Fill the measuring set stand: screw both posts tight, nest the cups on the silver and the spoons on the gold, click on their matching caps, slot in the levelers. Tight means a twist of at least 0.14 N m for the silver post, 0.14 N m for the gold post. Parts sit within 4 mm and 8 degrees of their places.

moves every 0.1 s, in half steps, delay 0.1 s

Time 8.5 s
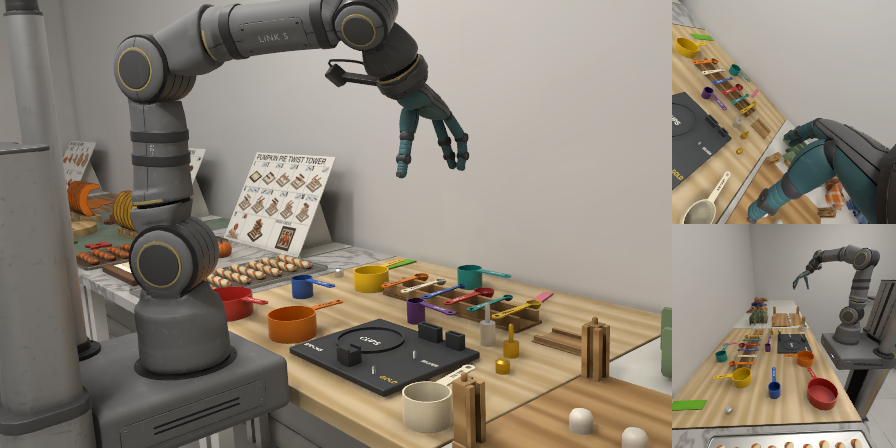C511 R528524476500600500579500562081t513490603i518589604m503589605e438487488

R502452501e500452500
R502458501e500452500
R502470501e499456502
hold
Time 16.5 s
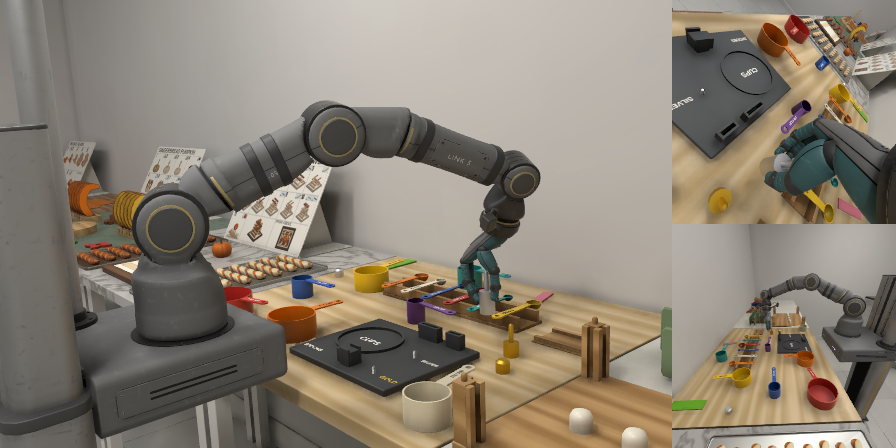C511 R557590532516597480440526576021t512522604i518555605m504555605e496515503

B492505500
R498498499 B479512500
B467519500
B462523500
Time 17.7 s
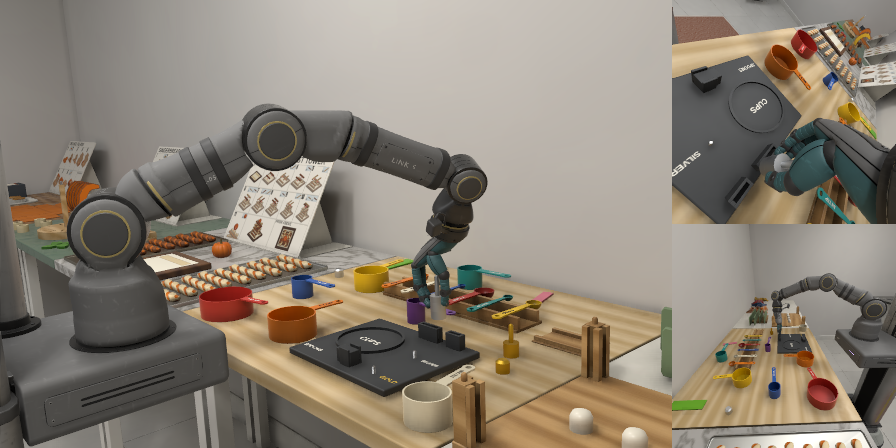C511 R535589530516597480440526576021t512522604i518555605m504555605e474515500

R500498497500498500500
R488492483502488501500
R476488466503474502500
R466492449505458504500
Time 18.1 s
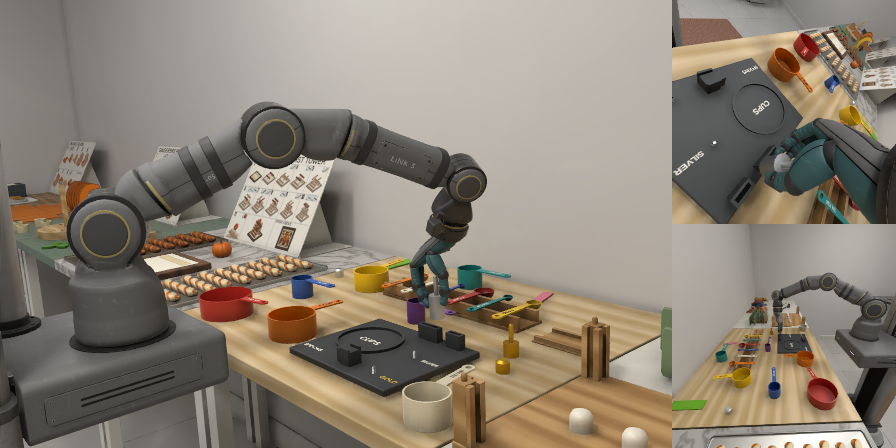C511 R534589527517597482435525572021t512522604i518555605m504555605e473513499

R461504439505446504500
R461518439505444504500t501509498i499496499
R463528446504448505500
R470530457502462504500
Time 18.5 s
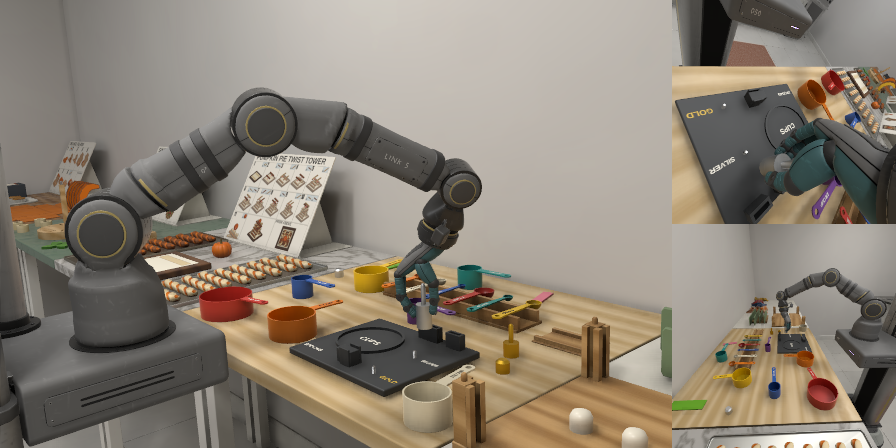C511 R527591517519598491414521547021t513522604i518555605m504555605e472509494

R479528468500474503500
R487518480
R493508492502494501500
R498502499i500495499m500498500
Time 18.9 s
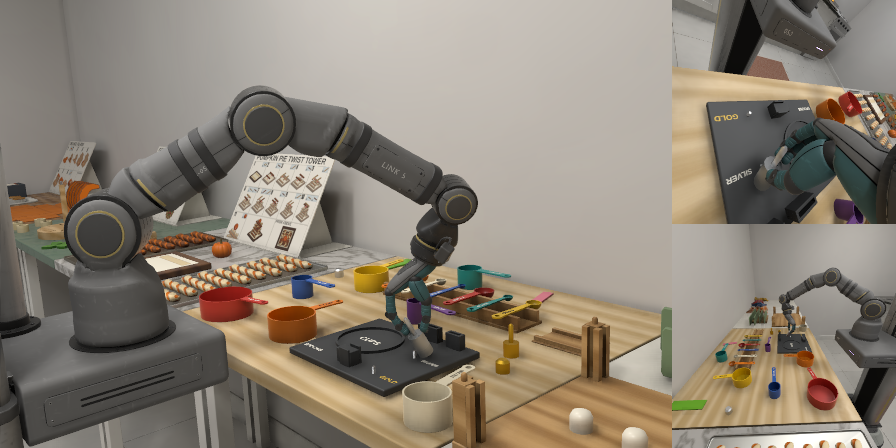C511 R524595512519598494409520536012t513528603i517552604m504553604e472509493

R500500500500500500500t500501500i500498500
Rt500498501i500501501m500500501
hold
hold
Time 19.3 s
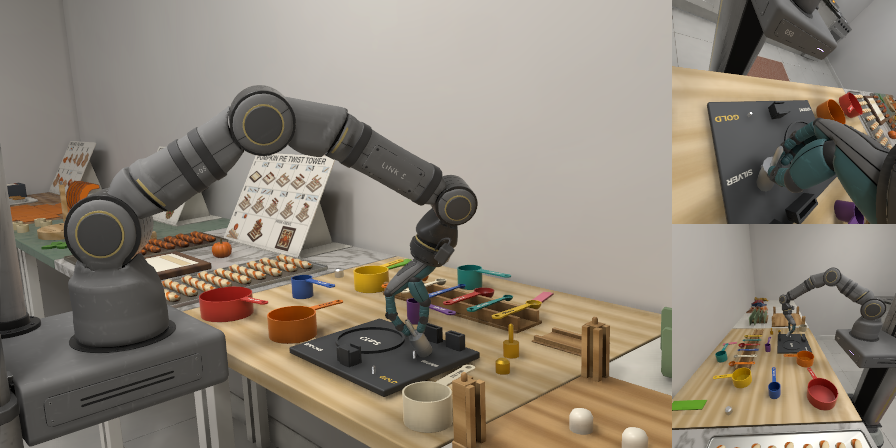C511 R524595512519598494409520536012t513528604i517552605m504553605e472509493

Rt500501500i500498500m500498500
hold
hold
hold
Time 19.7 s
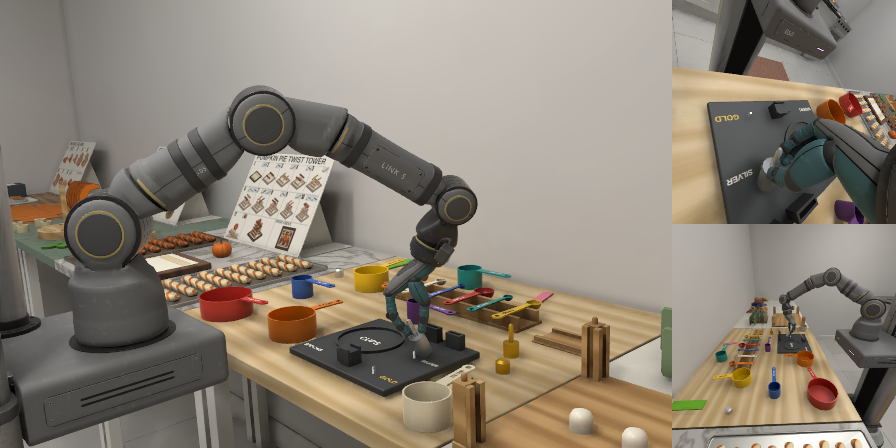C511 R524595512519598494409520536011t513527604i517550605m504552605e472509493

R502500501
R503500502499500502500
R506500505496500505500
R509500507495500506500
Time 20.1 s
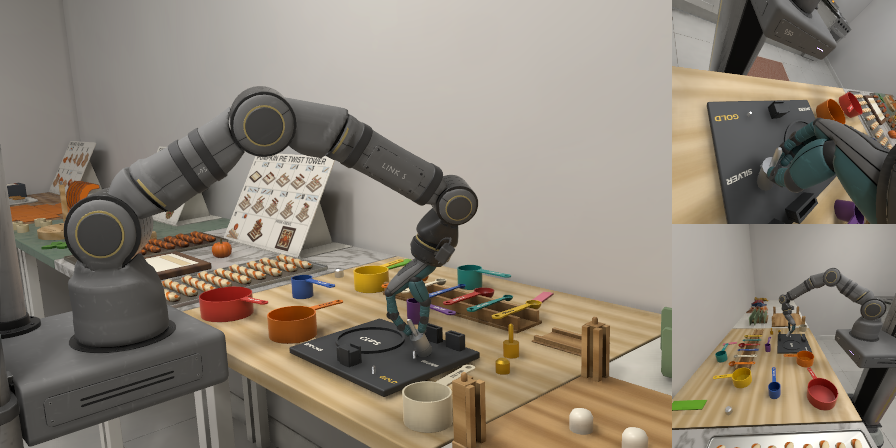C511 R524595513518598493409519536011t513528604i517550605m504552605e473510493

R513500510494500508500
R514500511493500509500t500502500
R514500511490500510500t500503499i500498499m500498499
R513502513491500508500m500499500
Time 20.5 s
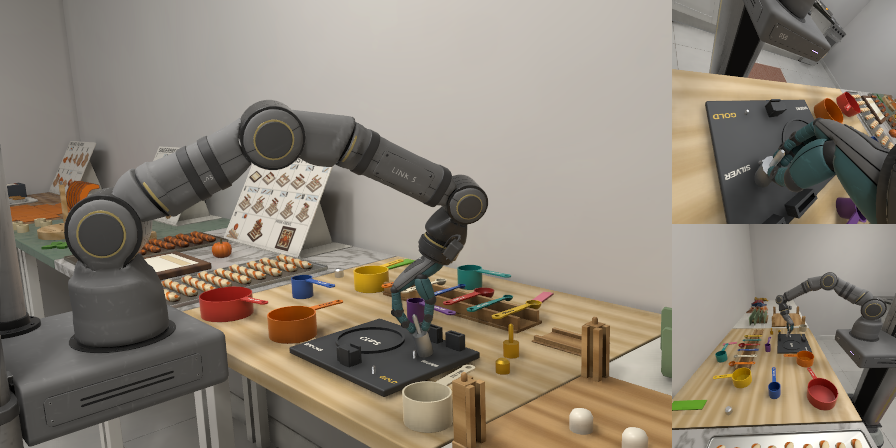C511 R526595515513599489408516535009t513528604i517549605m504551605e475516496

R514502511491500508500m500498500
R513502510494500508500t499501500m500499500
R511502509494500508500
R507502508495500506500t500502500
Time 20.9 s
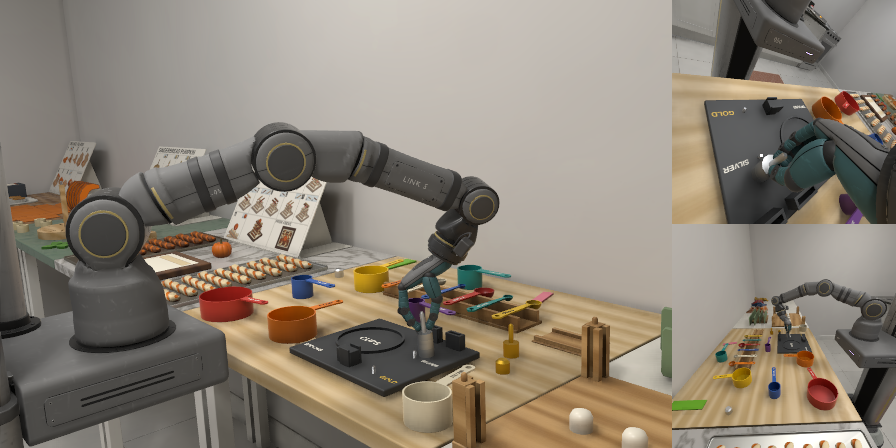C511 R529595516507598484407513535007t513529603i517548604m504550605e478524499

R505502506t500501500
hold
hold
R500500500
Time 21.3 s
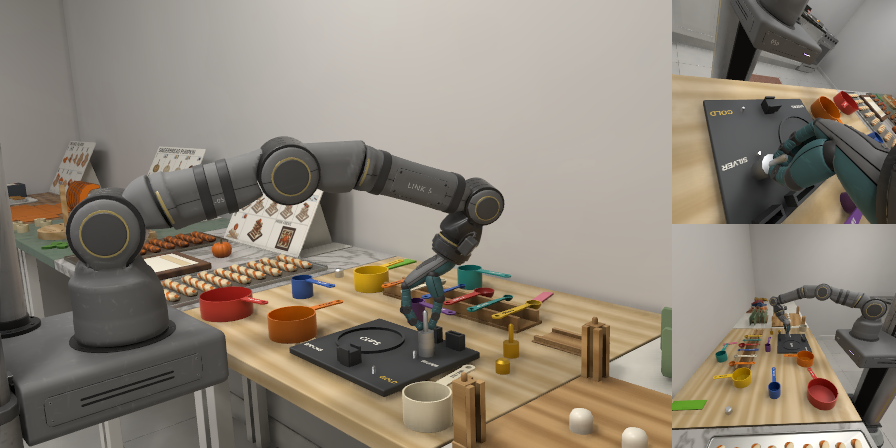C511 R529595517506598483407512535007t513530604i517548604m504550605e479528500

Rt500502500m500499500
Rt500501500
hold
Rm500501500
Rt500499500i500501500
Rt500498500i500502500m500502500
Rt500497500i500503500m500503500
Rt500497500i500503500m500503500
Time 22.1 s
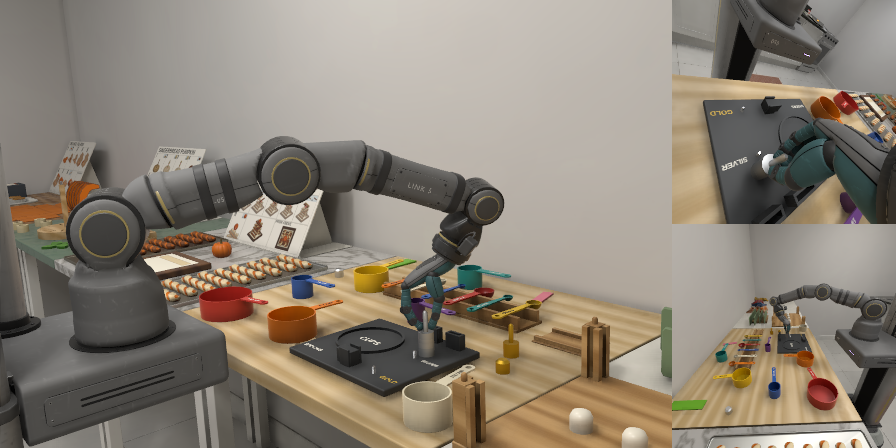C511 R529595517506598483407512535009t513529604i517549604m504551605e479527500

Rt500494500i500507501m500506500
Rt500488500i500516501m500511500
Ri500518501m500510500
Rt500492500i500517500m500507500
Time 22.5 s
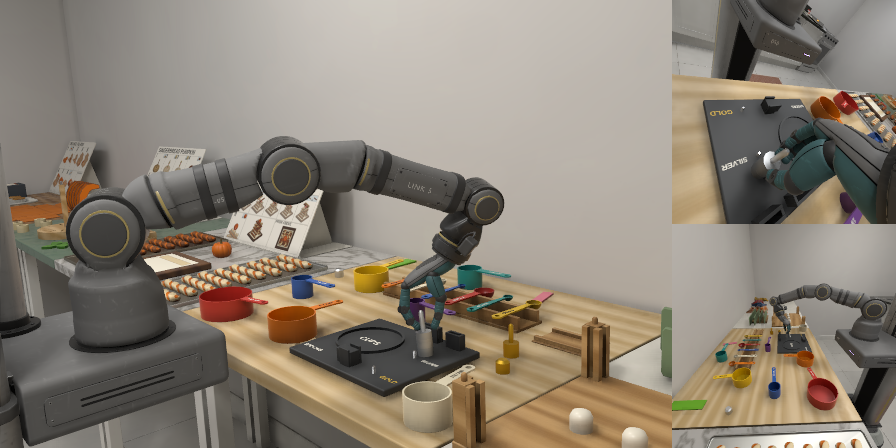C511 R529595517506598483407512535027t513520604i517559605m504560605e479527500

Ri501509500
Ri500499500
Ri500495501
Ri500495501
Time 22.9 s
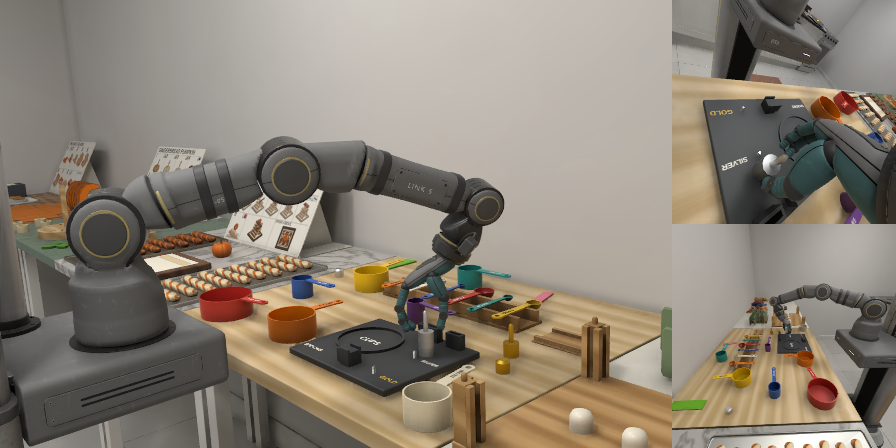C511 R529595517506598483407512535039t513515604i518569605m504564605e479527500

Ri500497500
hold
Ri500499500
hold
R500500500
R500504497501500496500
R498510496503500490500
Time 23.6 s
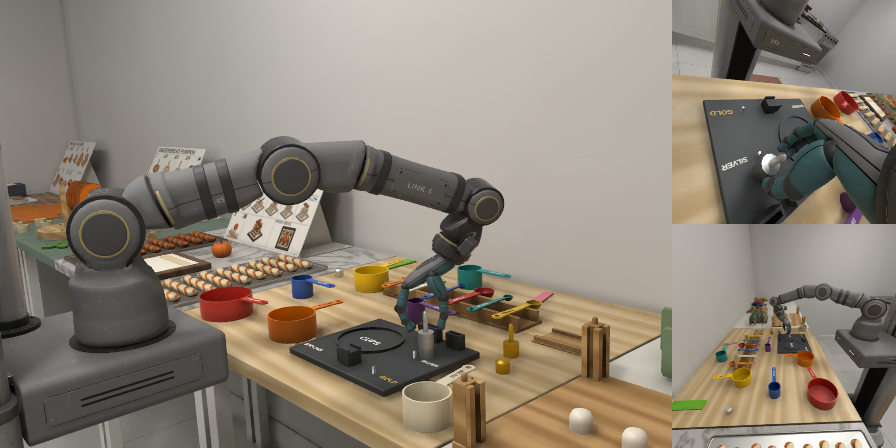C511 R529595517506598483407512535037t513514604i518565605m504564605e479527500

R498514493505500484500
R495514494507500481500
R495514494509500482500
R495514494508500483500
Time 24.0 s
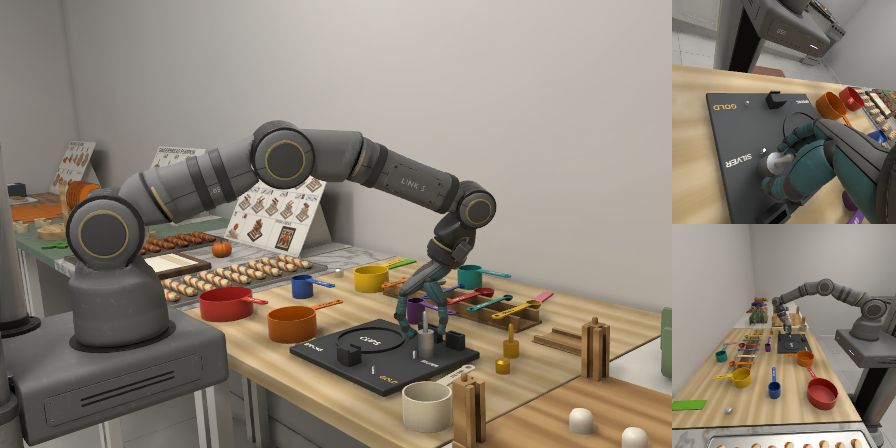C511 R529598516516598486408520535037t513514604i518565605m504564605e476518497

R496512495505500486500
R498508496503500490500
hold
hold
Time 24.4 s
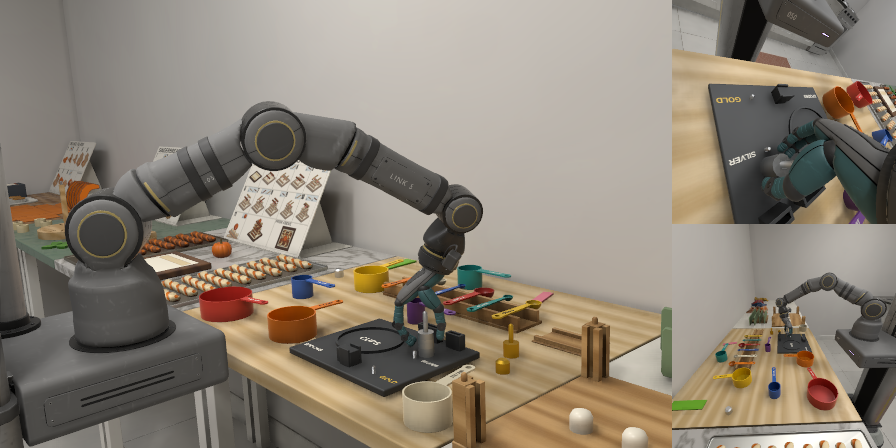C511 R528600515524597489410526536037t513514604i518565605m504564605e474514496

hold
Rt500502501i500497500m500498501
Rt500504501i500495500m500496501
Rt500504500i500495500m500495500
Rt500505500i500494500m500494500
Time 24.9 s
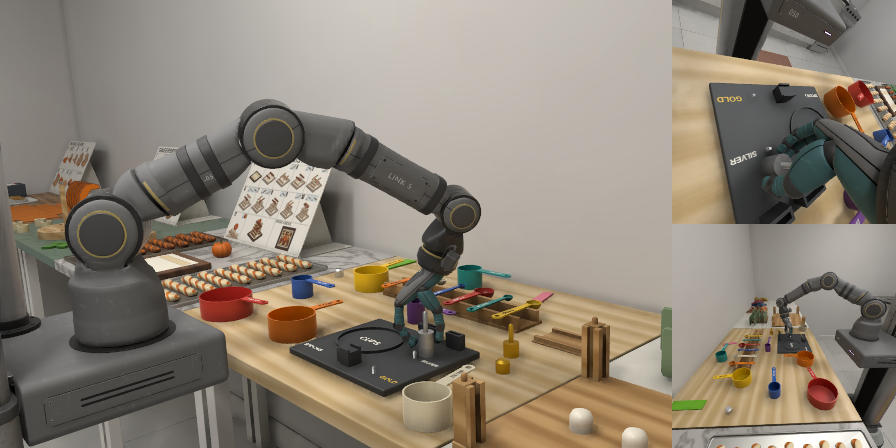C511 R528600515524597489410526536031t513517605i518560605m504561606e474514496

Rt500505500i500494500m500494500
Ri500494500m500495500
Rt500505500i500494500m500494500
Rt500503499i500498499m500499499
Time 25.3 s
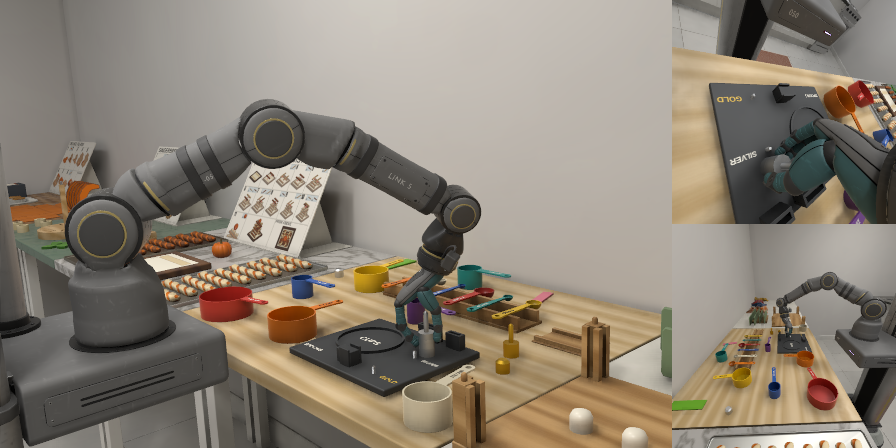C511 R528600515524597489410526536023t513520605i518555606m504556606e474514496

Rt501508498i500496499m500498499
Rt501512497i500494498m500497498
hold
Rt501512497i499492497m500495498
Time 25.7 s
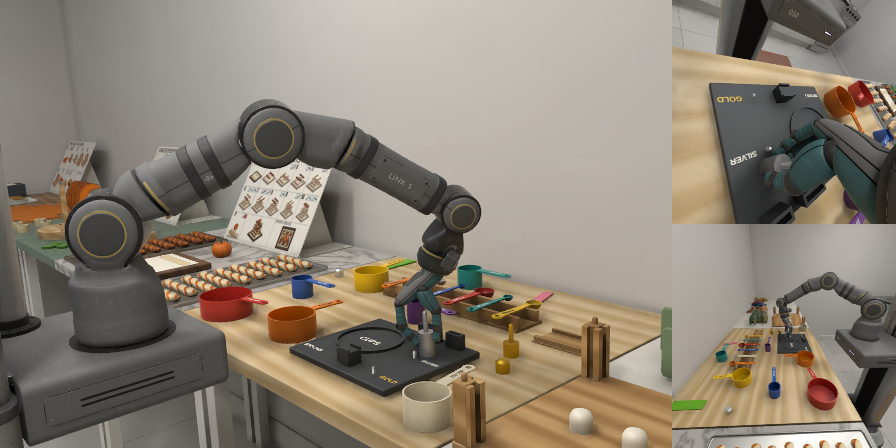C511 R528600515524597489410526536021t513522604i518555606m504556605e474514496

hold
hold
R500490500
R500480500
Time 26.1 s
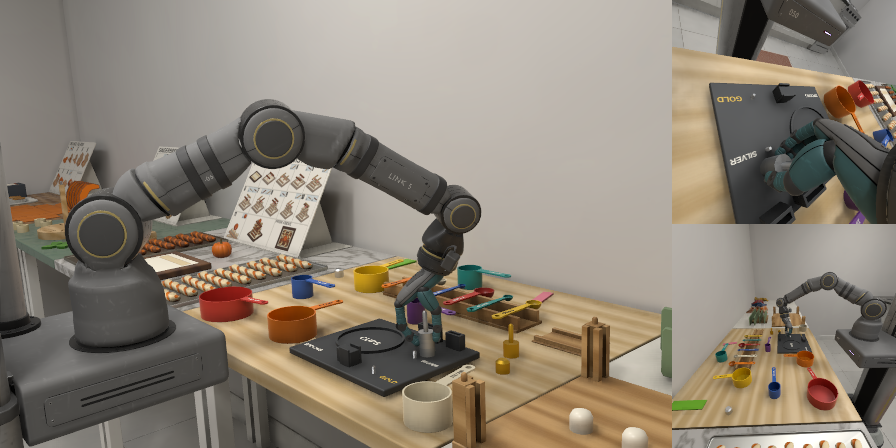C511 R529600515524597489410526536020t513522604i517554605m503555605e474513496

R500472500
R500470500
R500478500
hold
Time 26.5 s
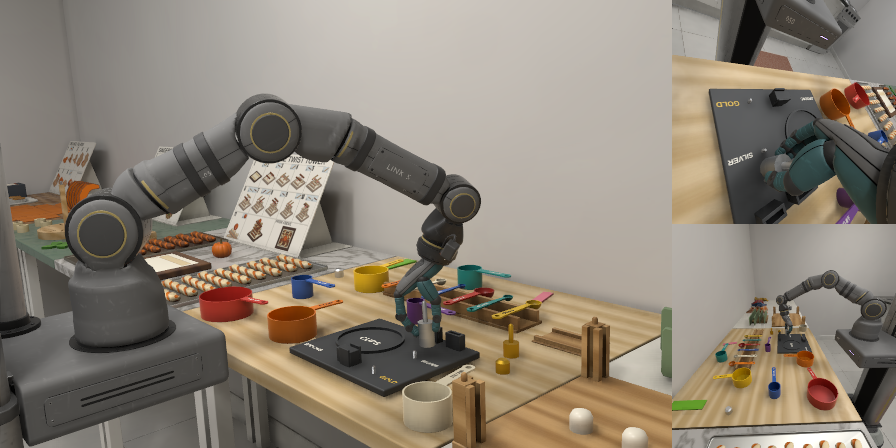C511 R528595515524597489410526536020t513522604i517554605m503555605e473511495

hold
hold
R489500494502482504500
R480500487502466507500
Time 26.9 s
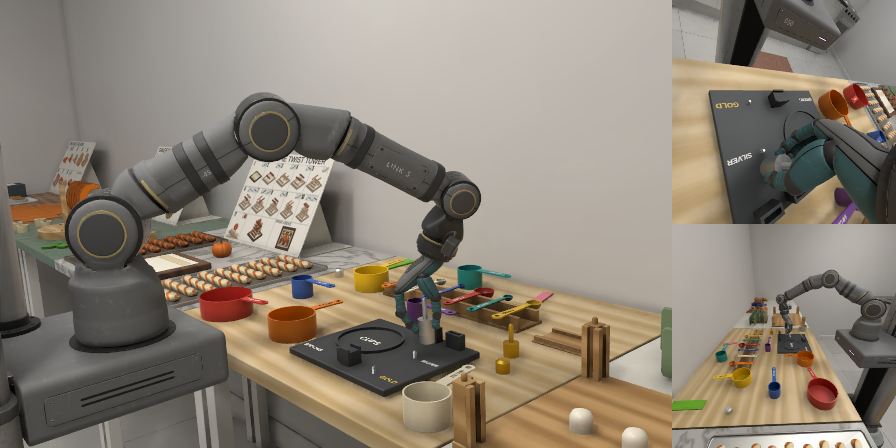C511 R528595515524597490409525533020t513522604i517554605m503555605e473511495

R475500483502460507500
R477502484501464506500
R485502491502476504500
R494500495t500511497i500492498
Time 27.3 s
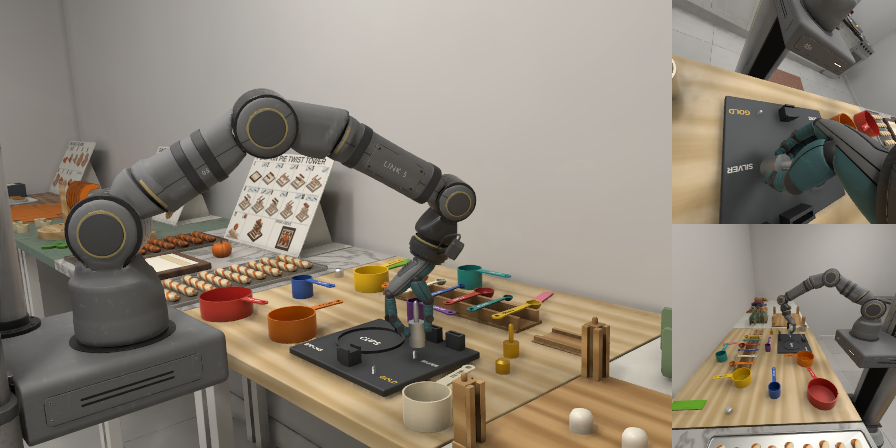C511 R524595513522598497403522512020t513522604i517554605m503555605e472510495

hold
hold
R497502500497502500500
R497504500
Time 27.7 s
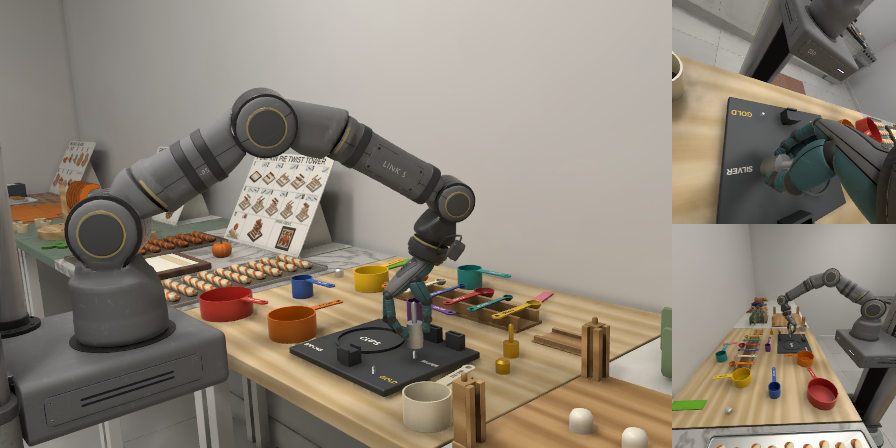C511 R524595512521598497403521511020t512522604i518554605m503555605e472510495

R497504500
R500506500498500499500
R500506500
R500508500
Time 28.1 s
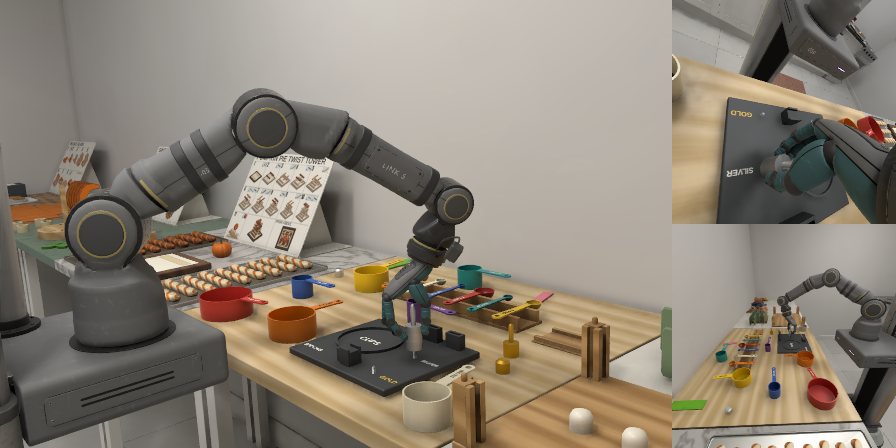C511 R523597512521598496403522511020t512522604i518554605m503555605e472510495

R500508500
R500508500
R500508500
R500510500
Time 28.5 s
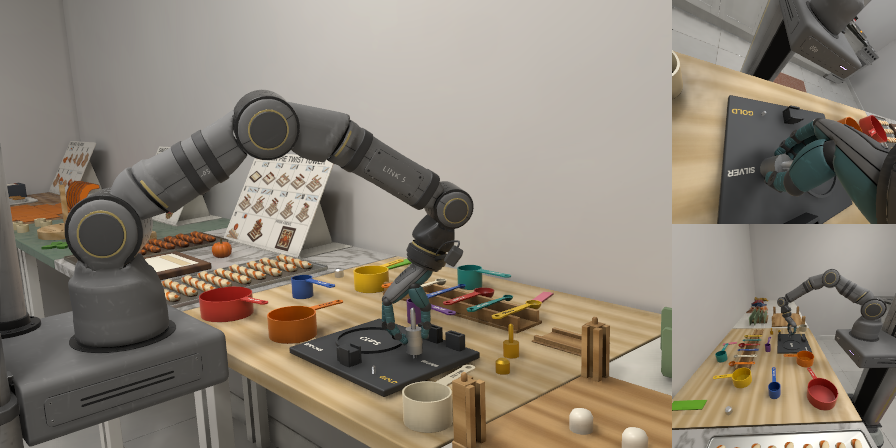C511 R523598512522598496403522512020t512522604i518554605m503555605e473510495

R500510500
R500506500
R500502500
hold
hold
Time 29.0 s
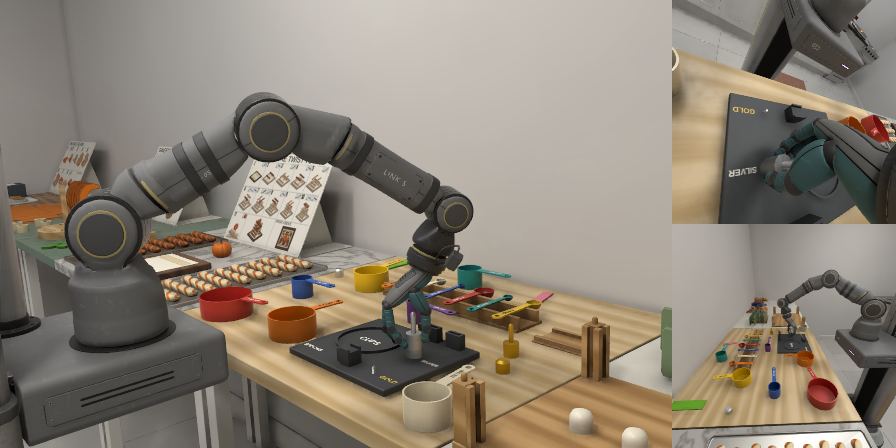C511 R523600512522598496403522512020t512522604i518554605m503555605e473511495

R500500500500522500500
R499500502500548500500t500510498i500494499m500496499
R499502504501578498500
R499502504501600498500t502510498
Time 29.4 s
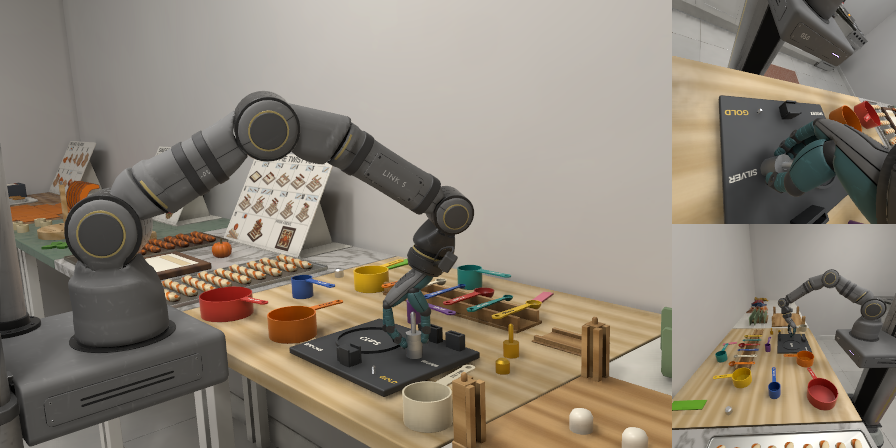C511 R523600513520597490409522536021t511521604i518554605m503555605e473510494

R501502506500618500500t502510498
R502500504500628500500i499495498m500497499e476464489
R504500505500632500500
R504502505501634498500t503510498
